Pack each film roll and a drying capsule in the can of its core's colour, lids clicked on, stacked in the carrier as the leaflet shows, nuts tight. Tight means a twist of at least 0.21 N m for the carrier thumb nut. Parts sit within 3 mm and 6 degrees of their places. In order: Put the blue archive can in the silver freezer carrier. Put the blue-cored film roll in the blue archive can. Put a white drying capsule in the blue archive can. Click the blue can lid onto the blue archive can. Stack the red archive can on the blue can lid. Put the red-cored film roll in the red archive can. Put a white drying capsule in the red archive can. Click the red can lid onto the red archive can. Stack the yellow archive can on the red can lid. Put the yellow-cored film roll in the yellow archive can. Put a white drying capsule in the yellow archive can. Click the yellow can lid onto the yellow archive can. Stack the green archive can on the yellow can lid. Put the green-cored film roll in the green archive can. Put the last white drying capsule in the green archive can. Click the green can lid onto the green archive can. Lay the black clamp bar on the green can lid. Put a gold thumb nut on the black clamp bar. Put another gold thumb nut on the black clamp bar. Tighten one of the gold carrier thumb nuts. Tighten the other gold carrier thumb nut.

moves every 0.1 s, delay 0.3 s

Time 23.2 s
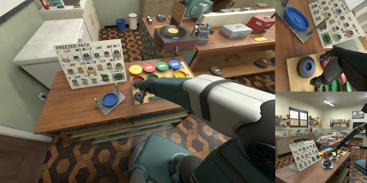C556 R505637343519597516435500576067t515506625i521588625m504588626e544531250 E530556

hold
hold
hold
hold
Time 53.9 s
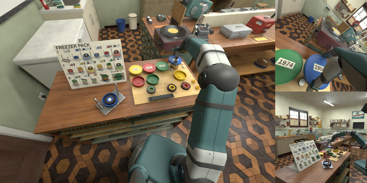C556 R574626413500600500515500599096t515488623i521607624m504606625e560557297 E530556

R451491481499492500500
R451491480500492500500
R452491478500492500500
R453491476499492501500
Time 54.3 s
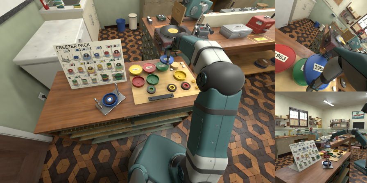C556 R554621406500600500504500600096t515488623i521607624m504606625e553550291 E530556

R453491474499492501500
R454490473500492500500
R455490471500491500500
R457490470499491500500
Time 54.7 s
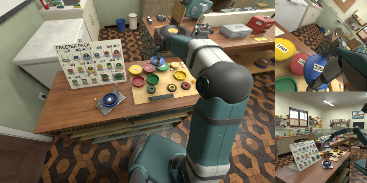C556 R534617397500600500491500600096t516488623i521607624m504606625e547544283 E530556

R458490468499492500500
R459491466500492501500
R460490464500491501500
R462490463499491500500
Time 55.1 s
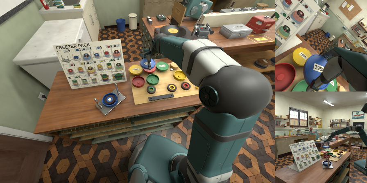C556 R515613385501600500478500598096t516488623i521607624m504606625e543539273 E530556

R464490462499491500500
R464490461499491500500
R463490460499490500500t499517504m500494501
R462492462500490500500
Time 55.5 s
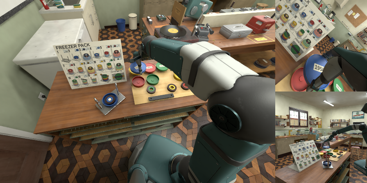C556 R498609369500600501465500594096t516488623i521607624m504606625e541535263 E530556

R460494464500490501500
R458496465499489500500
R456498467499489500500
R455499468500489501500
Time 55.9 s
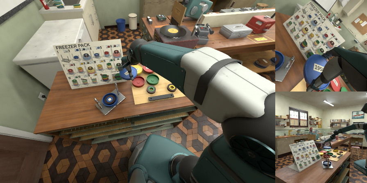C556 R483605353500600501452500588096t515488623i521606624m504606625e541532253 E530556

R457499468500489501500
R464499471499491500500
R472500477499493500500
R482500484500496501500
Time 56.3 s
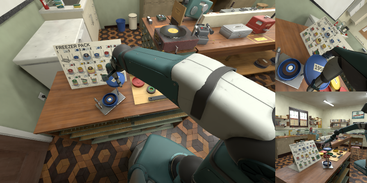C556 R465604339500600501438500578096t514488623i521606624m504606625e539532250 E530556

R491500492500498501500
hold
hold
Rt501517504
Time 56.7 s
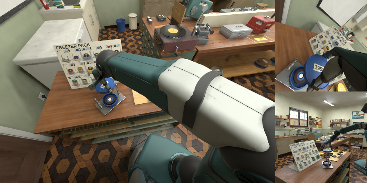C556 R453604329500600500430500571096t514488623i521606624m504606625e537532250 E530556

hold
hold
hold
hold
R500511500t501520504i499486504m500493501
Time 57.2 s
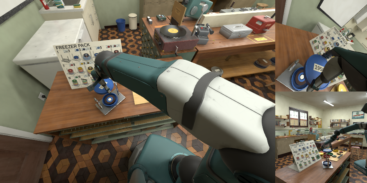C556 R452604329500600500429500571096t515488623i521607624m504606625e536532250 E530556

R500524499t501525504i499483504m501491501
R500537500
R500545500i499482504
R500548499t500525504m500491501
R501547499
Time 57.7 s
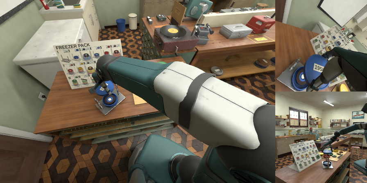C556 R452609329500600500429500571096t516488623i521606624m504605625e535532251 E530556

R501538499
R500528499
R500520499
R500514500
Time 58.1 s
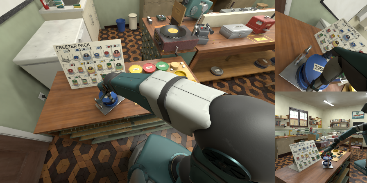C556 R452629328500600500429500571096t516488623i521605624m504605626e530535256 E530556

R501510500
R501510500
R500510500
R500513500
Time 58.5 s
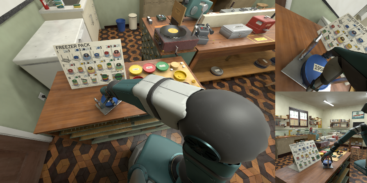C556 R452639328500600500429500571096t515488623i521605624m504605626e527537259 E530556

hold
R501512499
hold
hold
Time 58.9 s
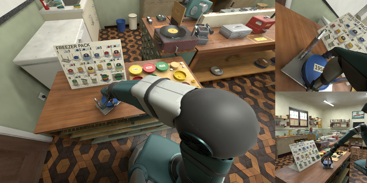C556 R451641329499600501429499571096t515486622i521605624m504604625e525537261 E530556

R501505499
R501500499
R501500499
hold
hold
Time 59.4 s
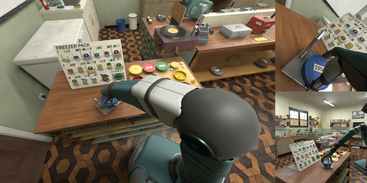C556 R452641329500600500429500571096t515487623i521605624m504604625e526537260 E530556

Rt500513503i500492502m500496500
Rt500499500i500499500m500499500
Rt500498500i500502499m500502500
Rt500496499i500504498m500504499
Rt500493496i500509494m500509495
Rt500491495i500510494m500508495
Rt500496497i500505497m500504497
